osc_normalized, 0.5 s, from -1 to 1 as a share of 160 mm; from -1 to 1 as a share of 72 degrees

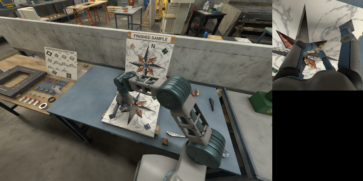R 398 390 53, 0 1 -100, 54 84 1, 16, tips 0 -18 157, 98 0 156, 0 17 157, -109 0 151. Base. Camera 16 188 692, 65 21 -73, 30 -95 0

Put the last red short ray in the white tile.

[0.205, -0.317, 0.113, 0.000, 0.002, -0.228, 0.69, 0.000, -0.014, 0.003, 0.135, 0.000, -0.085, 0.000, 0.014, 0.000, -0.056, 0.000, -0.044, 0.000, 0.000, 0.000]
